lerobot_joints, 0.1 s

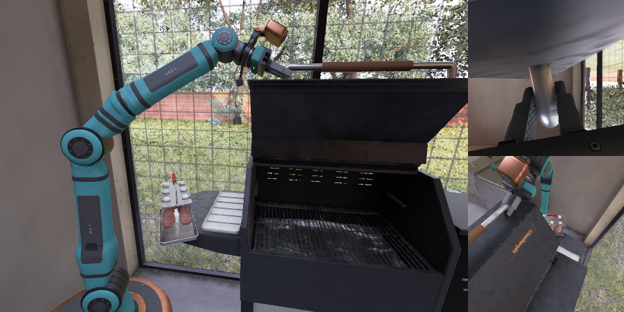R joints 4 -2 62 -23 58 8, 726 -122 1456, 83 -39 -41, 32 92 -22, 21. Base. Camera 374 -778 1380, 25 93 -26, 97 -26 1
{"j1.pos": 4.0, "j2.pos": -1.8, "j3.pos": 61.6, "j4.pos": -22.9, "j5.pos": 57.6, "j6.pos": 7.7, "grip.pos": 19, "forward.pos": 0.0, "left.pos": 0.0, "turn_left.pos": 0.0}

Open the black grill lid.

{"j1.pos": -4.7, "j2.pos": 3.0, "j3.pos": 53.4, "j4.pos": -35.0, "j5.pos": 63.1, "j6.pos": 5.2, "grip.pos": 17, "forward.pos": -0.1, "left.pos": -0.1, "turn_left.pos": 0.0}
